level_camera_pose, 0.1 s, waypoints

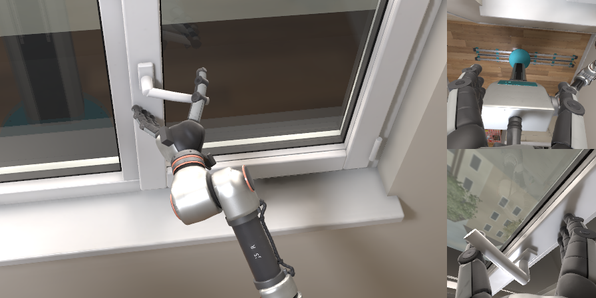R -55 1020 859, -21 -2 98, -74 66 -15, 126, tips 0 -75 145, 23 77 145, 0 75 146, -23 74 146. L -376 760 487, 0 100 0, 99 0 14, 126, tips 0 76 145, 23 -74 147, 0 -74 147, -23 -74 147. Camera 2381, 3 81 59, 100 -4 0
R486755465479498598426566485126t500500500i500500500m500500500r500500500 L406690372500600500599500514126t500500500i500500500m500500500r500500500

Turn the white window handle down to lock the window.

R486755465480495598427568489126t500499500i500492503m500497502 L406691373500600500599500515126
